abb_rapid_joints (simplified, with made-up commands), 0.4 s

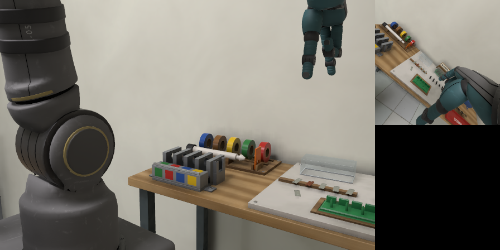R joints 3 -18 -50 102 17 68 -57, 295 -257 280, 0 0 -100, 100 0 0, 61, tips 13 -11 103, 13 89 104, 5 37 63. Torso joints 516. Base. Camera -190 -418 301, 76 62 -20, 63 -77 0
MoveAbsJ [2.7,-17.7,-49.7,101.8,17.0,67.6,-57.2], v10, fine, tool0;
g_MoveTo 60.8;
Set_thumb [12.7,-10.6,103.2];
Set_index [13.0,88.8,103.9];
Set_middle [4.8,36.7,62.8];
Set_torso [516.0];
Set_base [0.0,0.0,0.0];

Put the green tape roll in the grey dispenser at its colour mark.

MoveAbsJ [2.3,-17.9,-45.9,105.0,16.5,63.6,-54.2], v60, fine, tool0;
g_MoveTo 44.4;
Set_thumb [12.7,1.1,104.9];
Set_index [13.0,77.5,105.7];
Set_middle [4.7,36.7,62.7];
Set_base [0.1,0.0,0.0];
